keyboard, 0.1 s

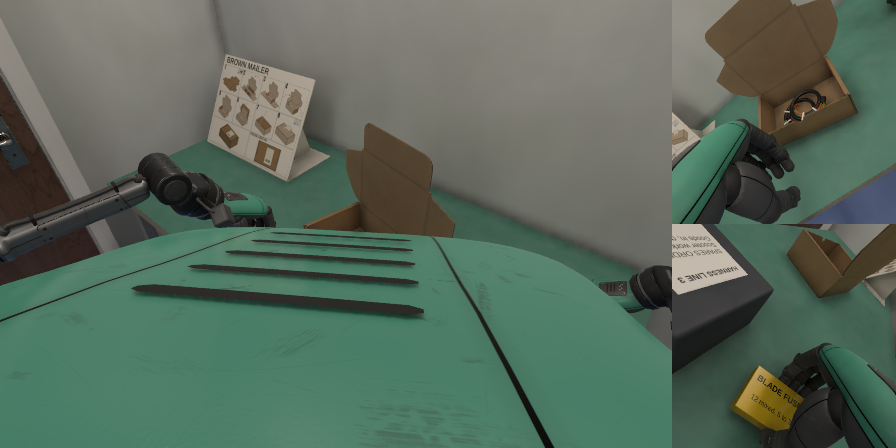R 419 651 451, 1 100 0, -88 1 48, 47, tips 16 12 124, 21 75 126, 4 74 126, -12 74 122, -27 70 109. L -162 486 530, 0 100 -1, -69 0 -72, 16, tips 15 -31 124, 21 -62 125, 4 -63 125, -13 -63 122, -27 -65 109. Base. Camera 668, -3 63 77, 100 5 0

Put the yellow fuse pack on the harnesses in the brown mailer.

R> r4 x15 L> x1
